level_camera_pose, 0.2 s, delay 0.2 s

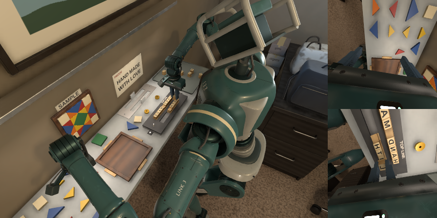R 55 728 774, 8 100 -3, -81 9 57, 17. L -256 638 265, -1 100 0, -77 -1 63, 110. Base. Camera 802, -1 73 68, 100 1 0
R514682443508600497419509557017 L436660316499600500423499563110 B500500500

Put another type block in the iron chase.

R504683425510599494414512550009
